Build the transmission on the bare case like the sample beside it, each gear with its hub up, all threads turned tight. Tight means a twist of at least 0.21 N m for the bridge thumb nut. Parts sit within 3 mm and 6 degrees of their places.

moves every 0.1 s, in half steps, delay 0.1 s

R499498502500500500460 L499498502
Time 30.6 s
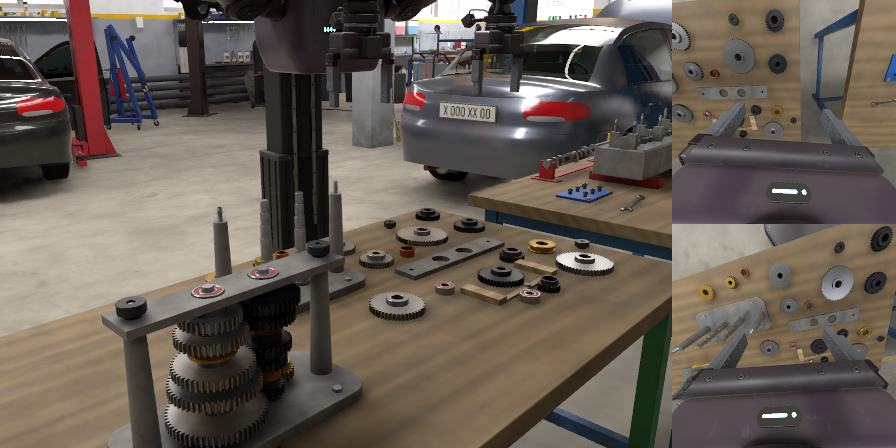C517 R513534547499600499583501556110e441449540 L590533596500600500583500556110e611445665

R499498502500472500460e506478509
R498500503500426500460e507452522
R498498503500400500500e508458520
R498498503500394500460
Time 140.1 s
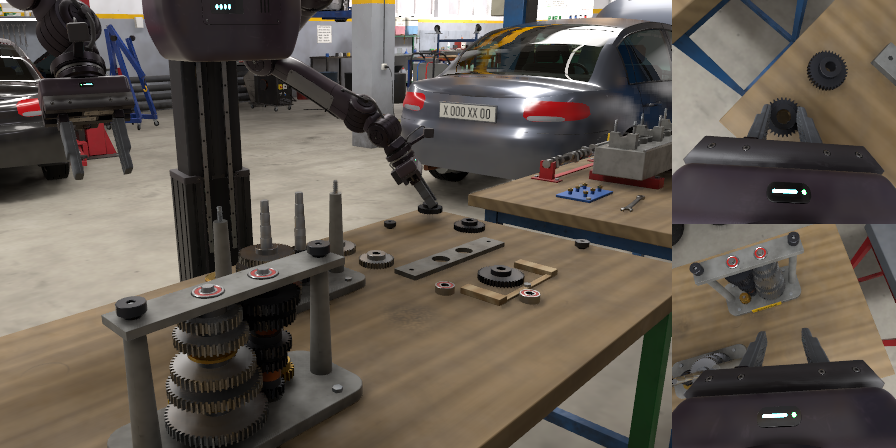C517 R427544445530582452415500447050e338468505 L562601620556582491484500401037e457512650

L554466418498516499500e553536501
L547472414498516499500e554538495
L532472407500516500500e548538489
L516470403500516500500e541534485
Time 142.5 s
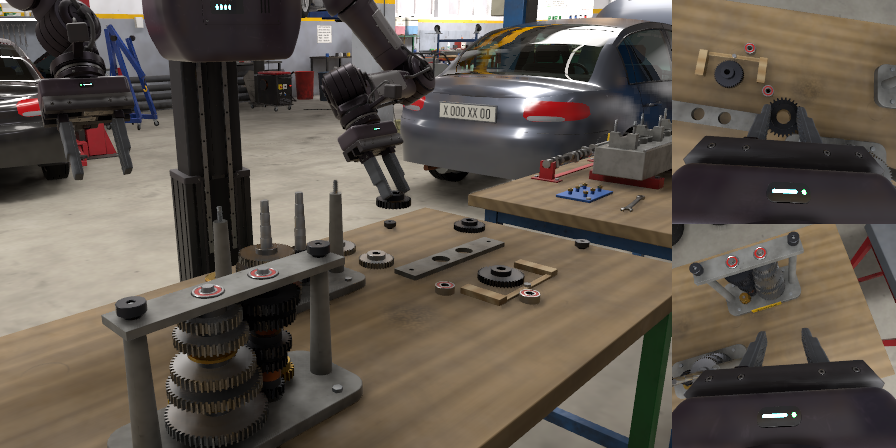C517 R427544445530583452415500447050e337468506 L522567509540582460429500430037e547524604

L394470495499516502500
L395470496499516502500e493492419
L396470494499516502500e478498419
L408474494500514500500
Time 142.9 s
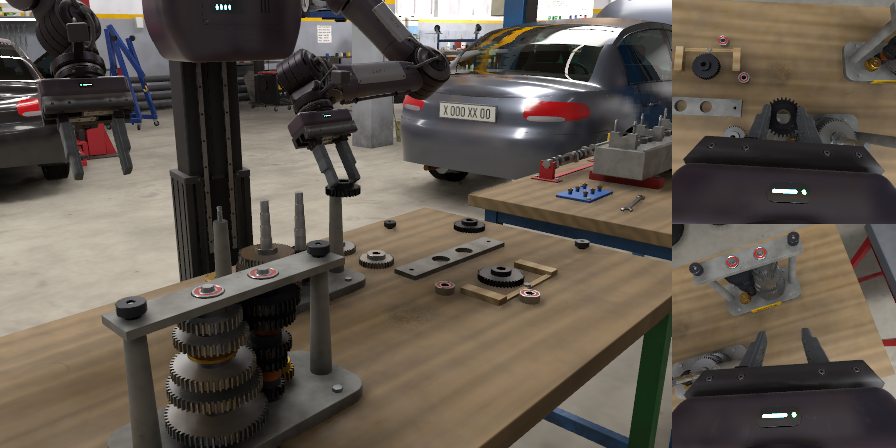C517 R427544445530583452415500447050e337468506 L502562508535582455422500438037e549521591

L432480497500510500500
L461486500
L485494502499502502500
hold
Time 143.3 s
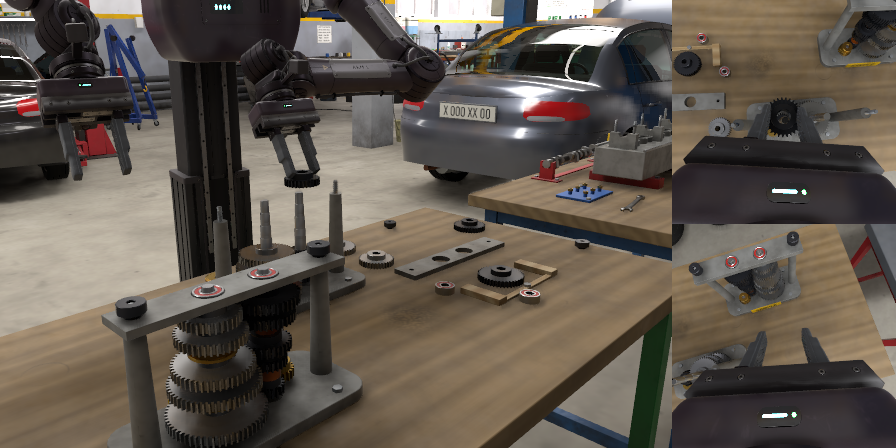C517 R426544445530583452415500447050e337468505 L487558506532582453417500444037e544521579

hold
hold
L498516503
L495534504
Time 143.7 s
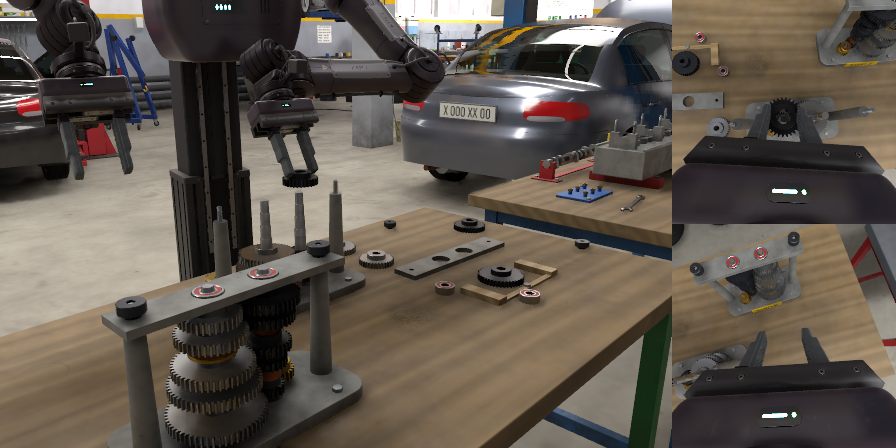C517 R427544445530582452415500447050e337468505 L487558506531582453417499444037e544522580

L497546505
L500550504
L501552505
L500554504
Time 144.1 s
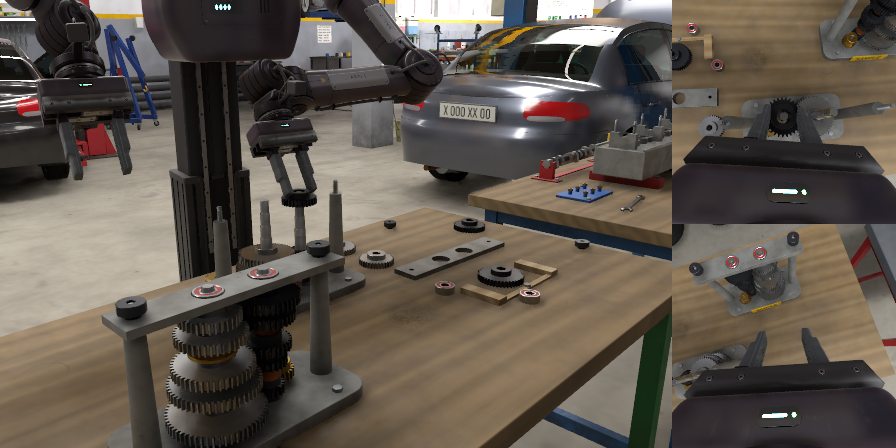C517 R427544445530583452415500447050e337468505 L486569506532582453417500444037e543523581

L500554504
L501550503
L501538503
L500528504
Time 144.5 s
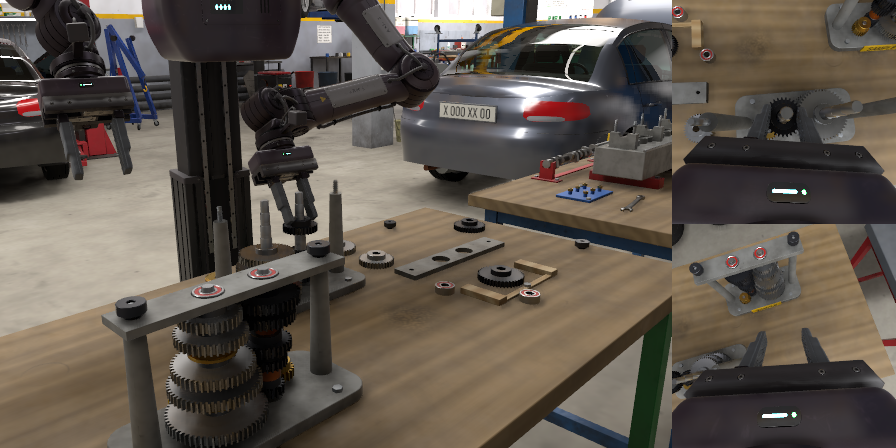C517 R427544445530583452415500447050e337468505 L486581506532582453417500444037e541525583

L500522504
L501520503
L501512503
hold
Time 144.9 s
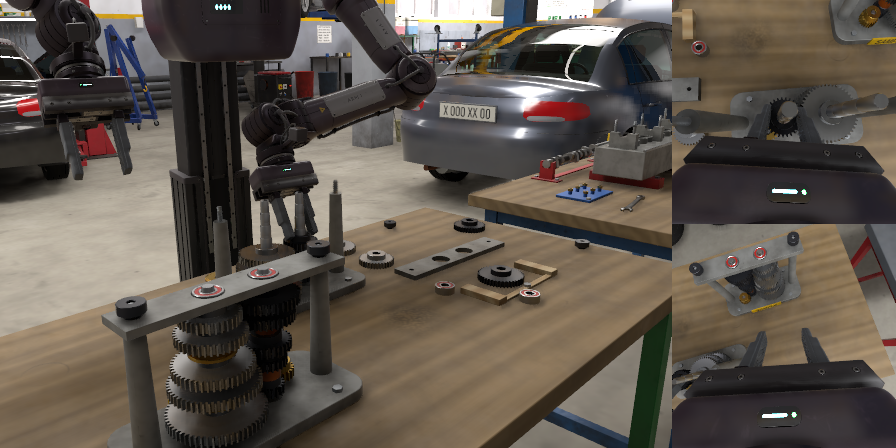C517 R427544445530583452415500447050e337468505 L486587506532582453417500444037e540526583

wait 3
L500496504
hold
hold
R500498504500500500520 L501498503500500500516
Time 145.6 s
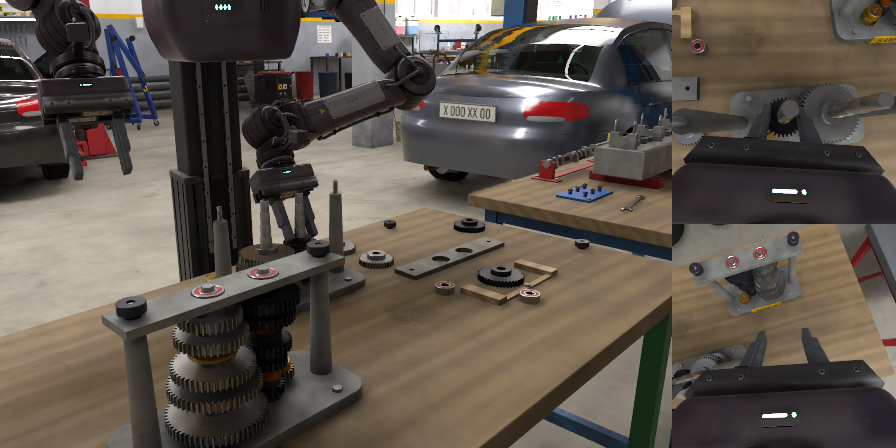C517 R427544445530583452415500447050e337468505 L486587506531582453417500444037e540526583

hold
hold
hold
hold
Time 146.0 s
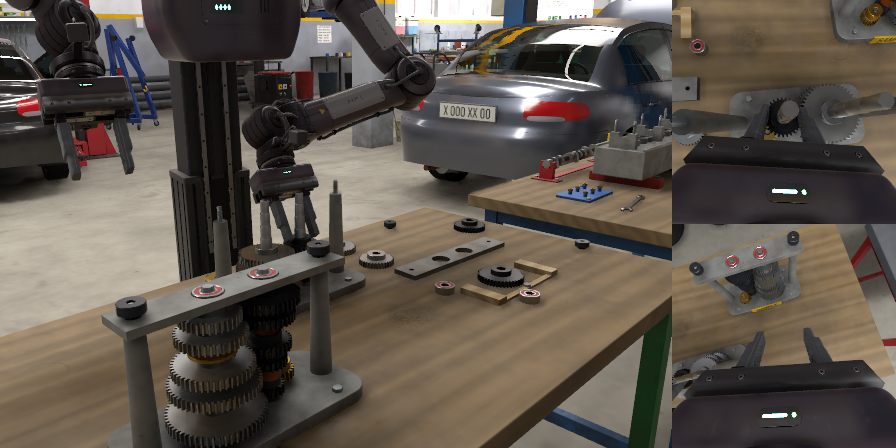C517 R427544445530583452415500447069e337468506 L486587506531582453417500444053e540526583

hold
R501500505500498500500 L500494504
R507512523500492500500 L498472508
R514528543500484500500 L494444510
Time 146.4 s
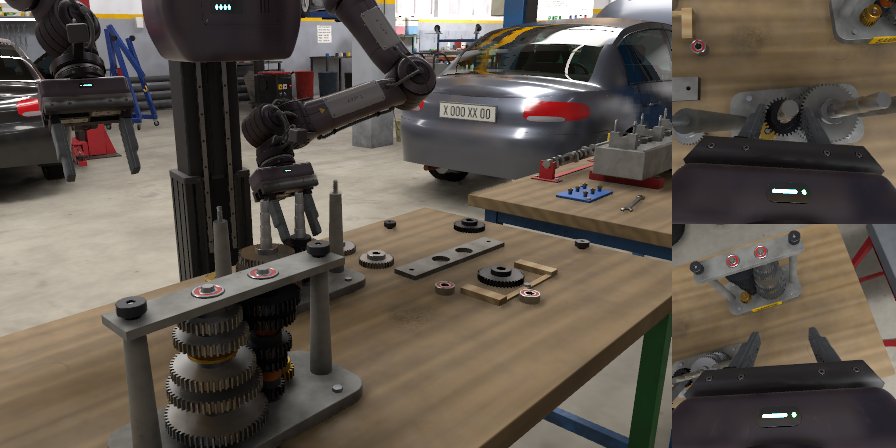C517 R427545445531583453416500446070e337468506 L486586507532582453417500444053e540526583

R520544563500476500500 L495418509
R524554577498470499500 L505404508e513484487
R525558583498466499500 L531408502500496500500e518484501
R525558583500466500500 L561422499500492500500
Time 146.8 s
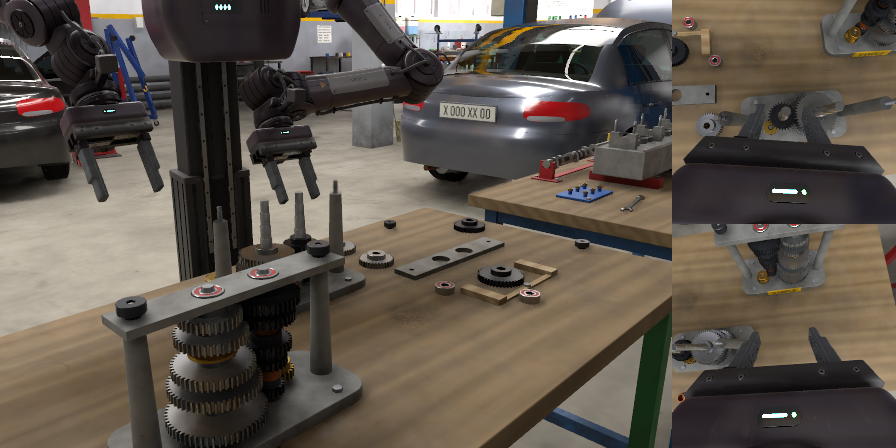C517 R431556460540583460428500430070e336468508 L486567508531582453417499444053e543522581

R525558583500466500500 L587446499500488500500
R527558584500466500500 L603468496501486498500
R525560583498466499500 L608482495501486498500
R523560582498466499500 L608490495498484499500
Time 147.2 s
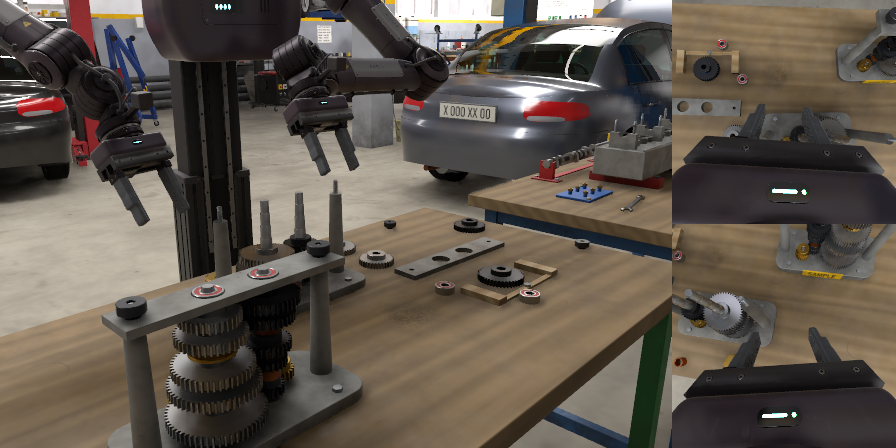C517 R438571480550582473452500413070e339471503 L509556506536583457424500436053e548523595

R522560583500466500500 L610494496498484499500
R522558583500464500500 L610494496498486499500
R522558583500466500500 L610496496498486499500e467526532
R522560583500466500500 L610494496498484499500e460530520
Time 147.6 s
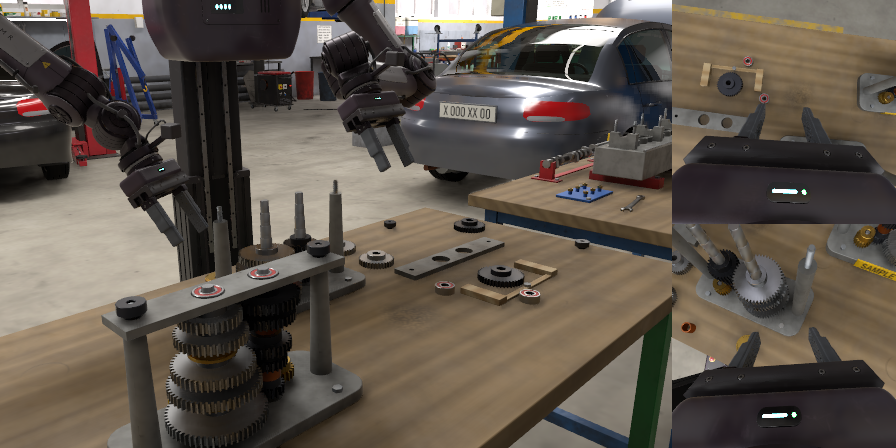C517 R443585498555582487476500403070e345479496 L534555505541583461431499427053e542528606

R522560583500466500500e547550465 L610494496501484498500e449534516
R520556580500470500500 L610496496501484498500e446532505
R517542561500476500500 L610496496498484499500e453526493
R510530546500484500500 L609496498498486499500e464518478
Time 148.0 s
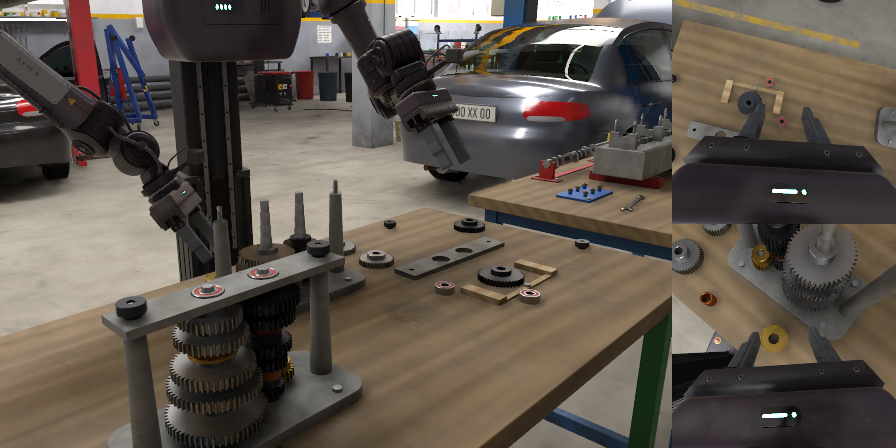C517 R447597515557582500499500400070e355490490 L558554504545583467441500419053e530535608

R504514524500492500500 L607496496498486499500e478510466
L603494496498486499500e493504461
L582494495500488500500e502498466
L555496498500492500500e505496475
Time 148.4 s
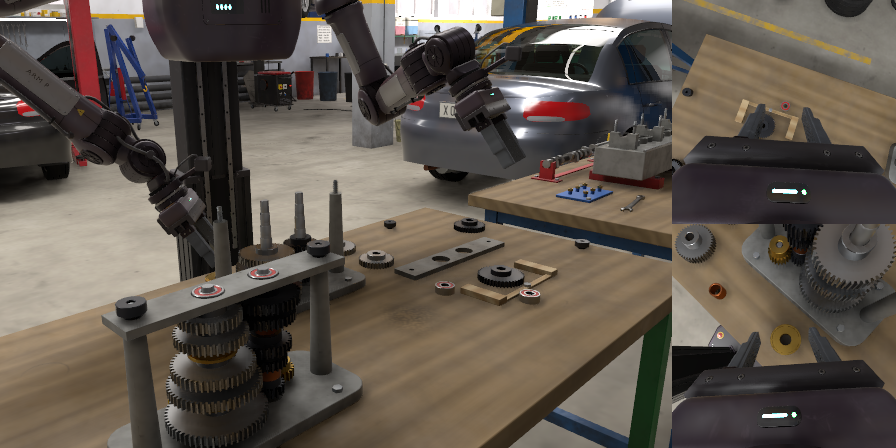C517 R448599518557582502503500400070e357492489 L579554503548583471448500414053e527537602

L528496500
L508496502
hold
hold
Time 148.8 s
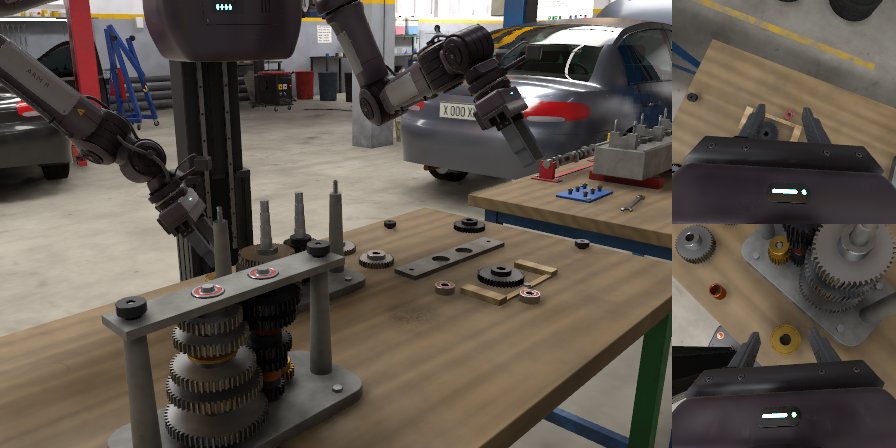C517 R448599517557582502503500400070e356491489 L584553503549583472450500413053e528536599

hold
R501500503
L500500500
hold
hold
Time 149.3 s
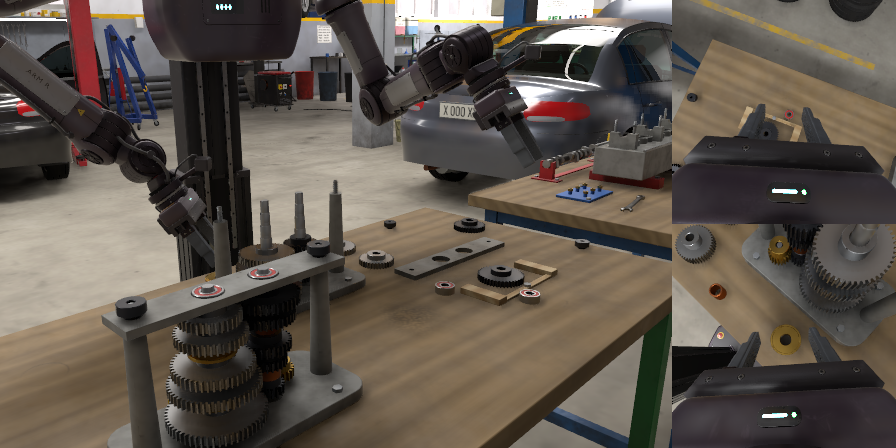C517 R448599518557582502503500400070e357492489 L584553502549582472450500413053e528536599

hold
R502514501
R505530503
R505540503
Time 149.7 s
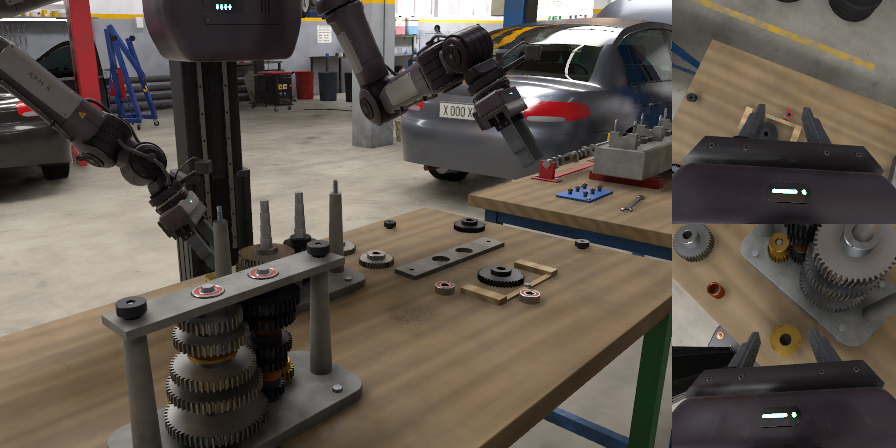C517 R448602518557582502503500400070e359494489 L584553502549582472450500413053e528536599

R503540499
R500532500
R499522502
R498512503
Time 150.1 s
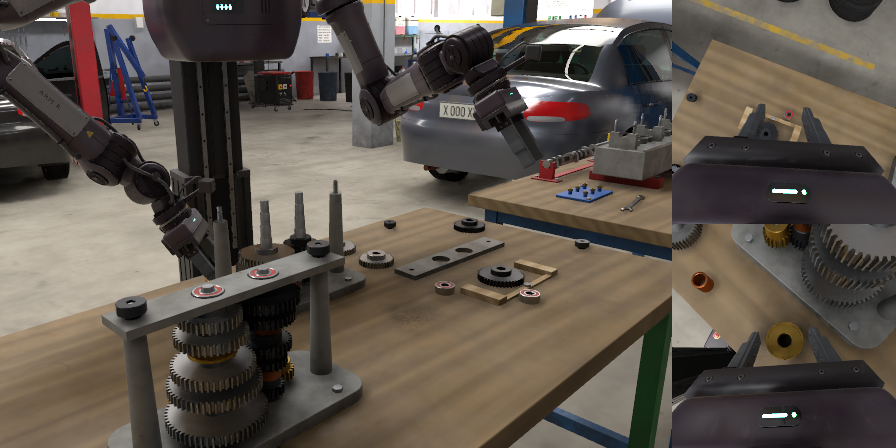C517 R449609518557582502503500400070e362498489 L584553502549583472450500413053e528536599

hold
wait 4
R498500499
hold
hold
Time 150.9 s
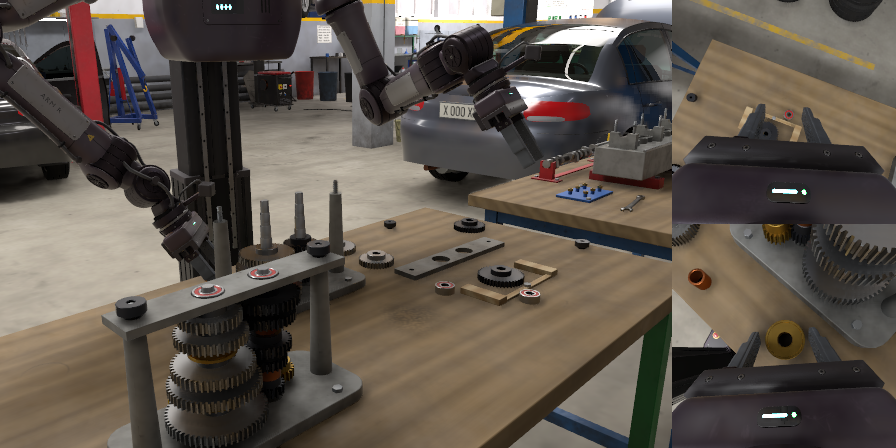C517 R449610517557582502503500400070e362499489 L584553502549582472450500413053e528536599

hold
R501498503499500502460
R501498503499500502460
R501498503500500500460
hold
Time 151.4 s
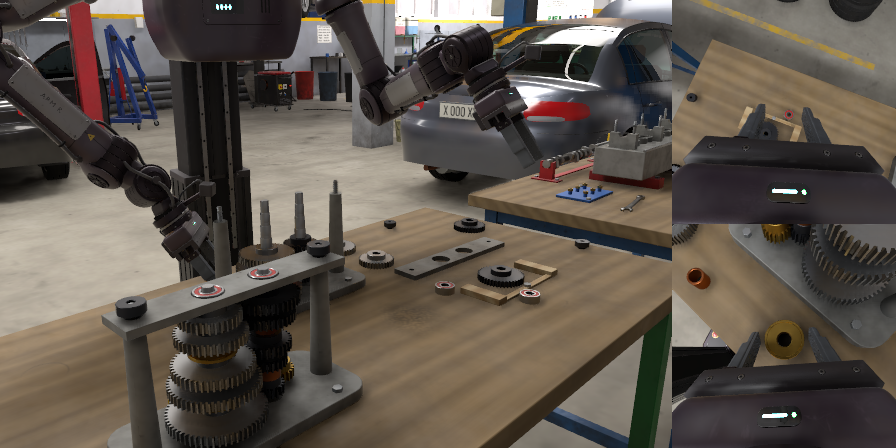C517 R449610517556583501503500400062e362499489 L584553502549582472450500413053e528536599

R499500502500500500460
R499500502500500500490
R500484500500500500490
R501458498500500500490
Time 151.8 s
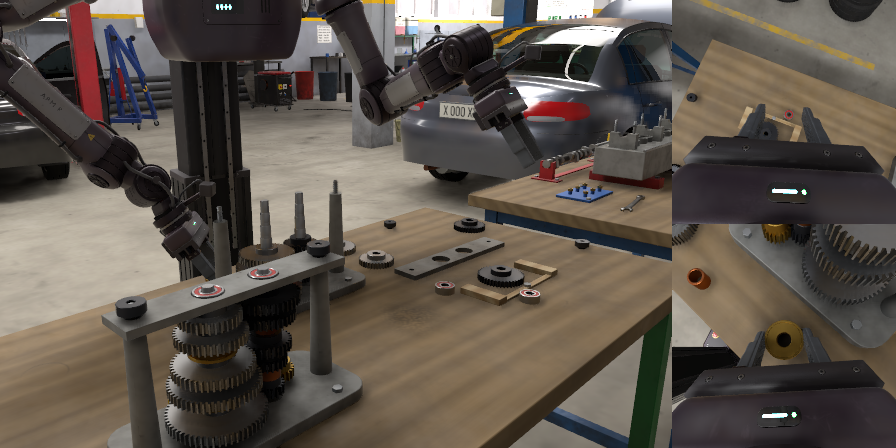C517 R449610517556583502503500400053e362499489 L584553502549582472450500413053e528536599

R509428493499502497500
R516408489498506499500
R526402480500508500500
R533402473500510500500
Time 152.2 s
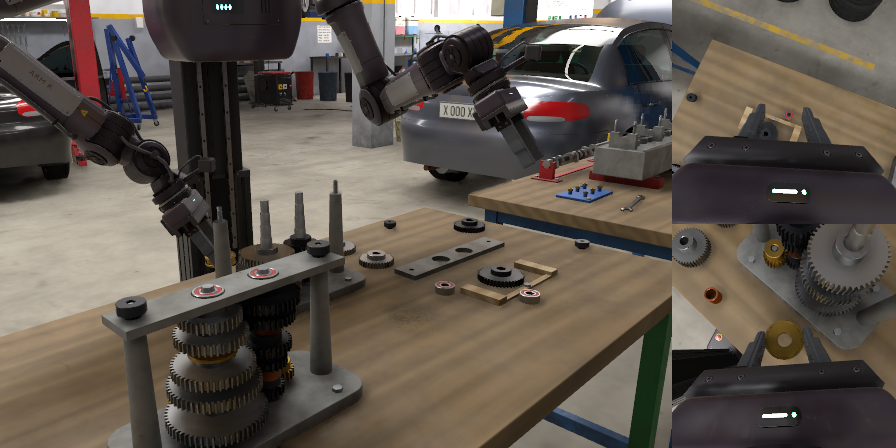C517 R450596515556583500501499400053e356491489 L584553502549582472450500413053e528536599

R539404465501510498500
R543408460501510498500e502466489
R546414455500512500500
R550418451500512500500
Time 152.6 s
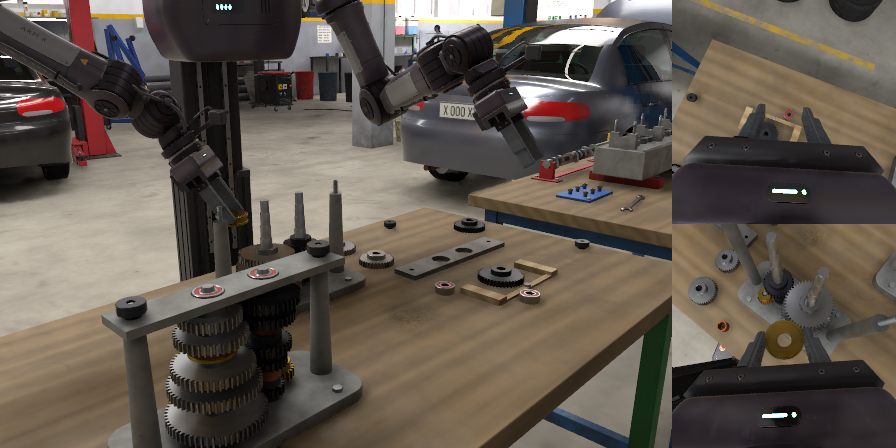C517 R458575508557582496493500400053e353482489 L584553502549582472450500413053e528536599

R554424449500514500500
R557432448500518500500
R543462463500520500500
R521504489500518500500
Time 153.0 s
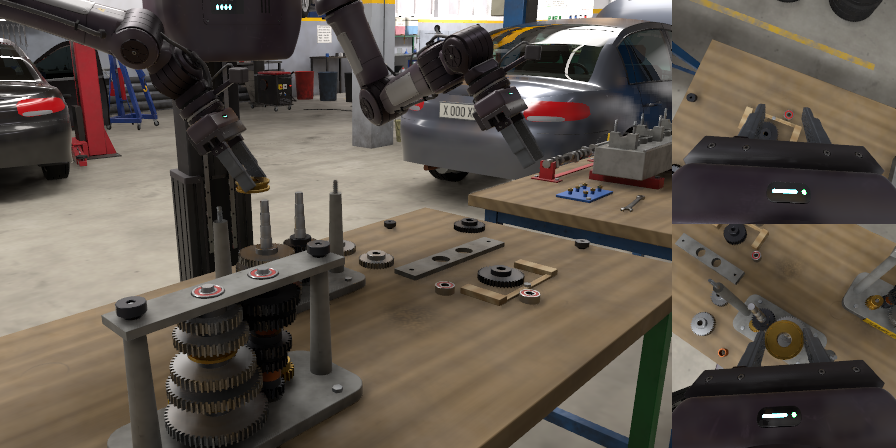C517 R472557494555582488480500402053e363479481 L584553502549582472450500413053e528536599

R502522504498512499500
R496512507498506499500
hold
hold
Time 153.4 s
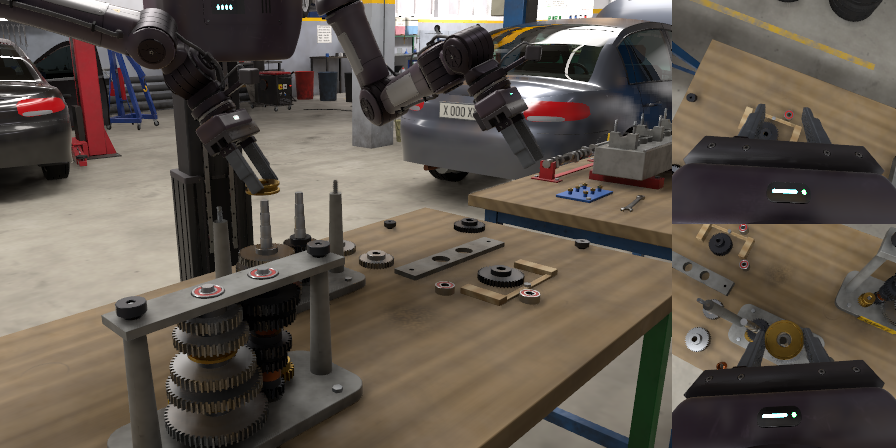C517 R473560494554582484472499404053e365481480 L584553502549582472450500413053e528536599

hold
hold
hold
hold
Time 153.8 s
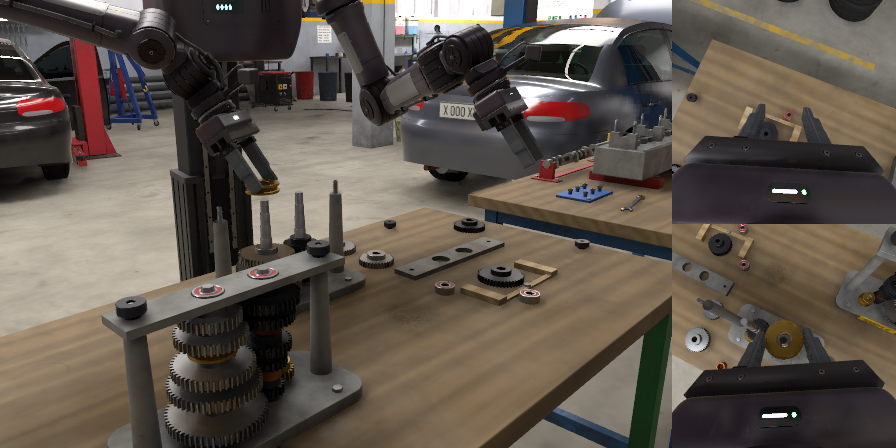C517 R473561494554583484472499404053e365481480 L584553502549583472450500413053e528536599

hold
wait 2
R500516504
R501536505
R501548505e514516497
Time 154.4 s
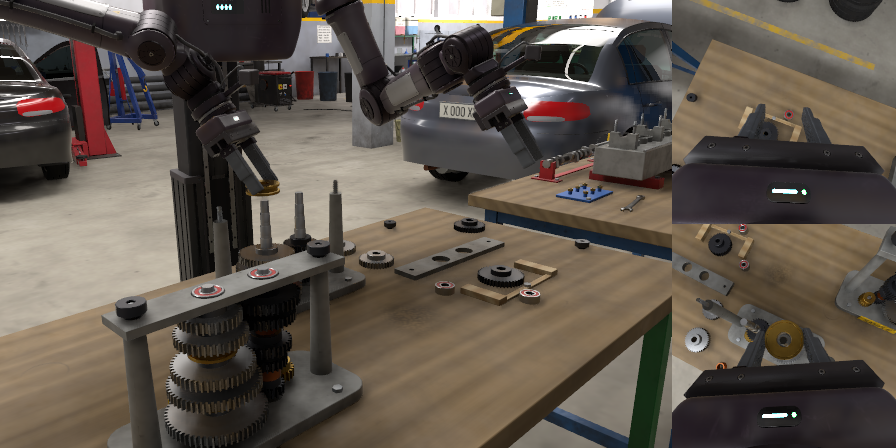C517 R473563495554583484472500404053e366483480 L584553502549583472450500413053e528536599

R501552503
R497554501
R496552502
R498542503
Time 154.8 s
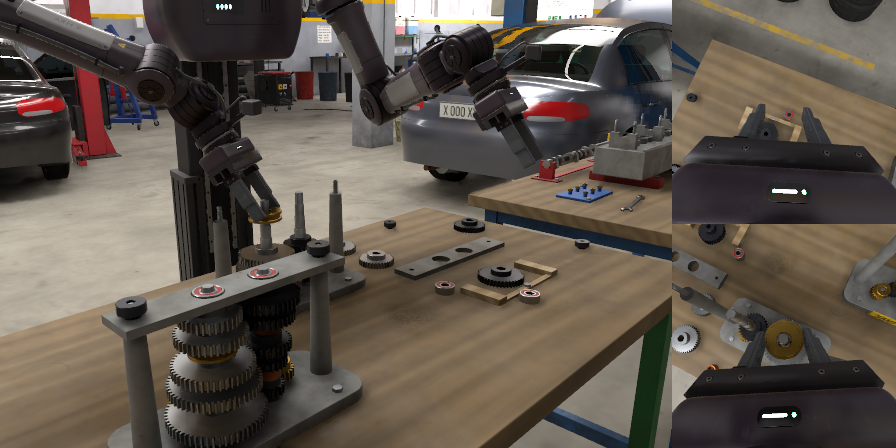C517 R473576495554583484472499404053e368488480 L584553502549583472450500413053e528536599

R499530502
R499526502
R499522502
R498512503
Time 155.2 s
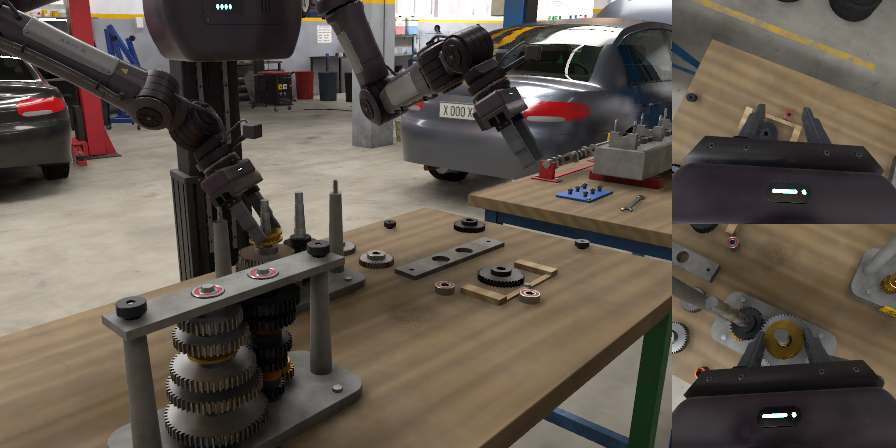C517 R473583495554582484472500404053e370491481 L584553502549583472450500413053e528536599

hold
hold
R499500502500500500515
hold
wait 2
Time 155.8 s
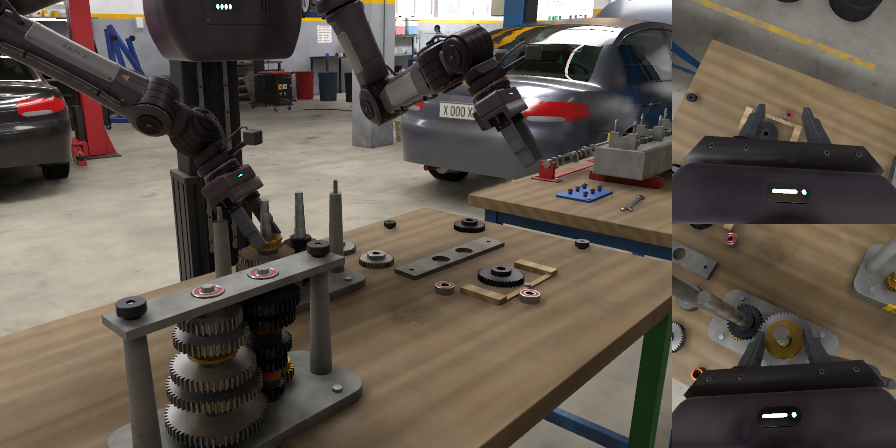C517 R473584495554582484472500404053e370491481 L584553502549582472450500413053e528536599

R499498502
hold
R488492504
R469480509
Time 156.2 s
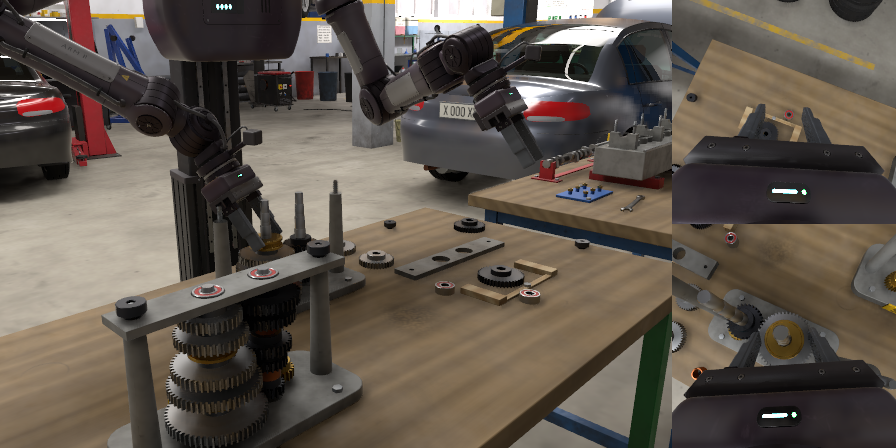C517 R473584495554582484472500404068e369491481 L584553502549583472450500413053e528536599

R454468522500496500500
R449464535500490500500
R463474546500482500500
R490488552500472500500
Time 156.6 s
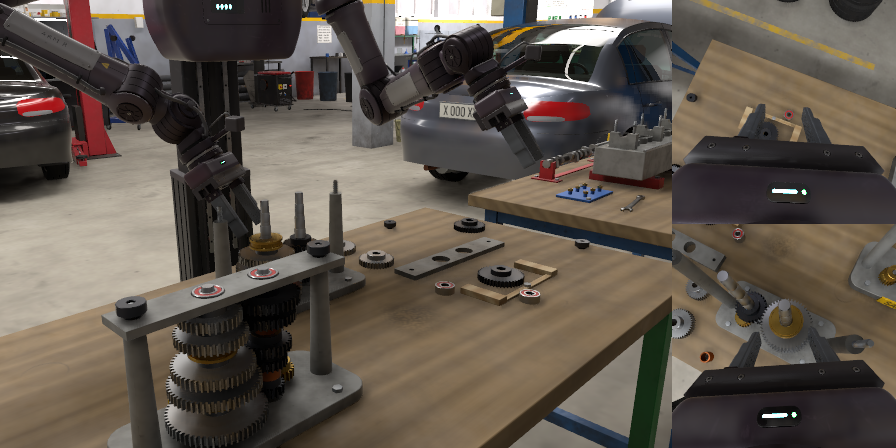C517 R464578499555583486476500403068e360486485 L584553502549582472450500413053e528536599

R508498556500466500500
R515502556500466500500
R514502555500466500500e529504482
R513500557500466500500e530504481
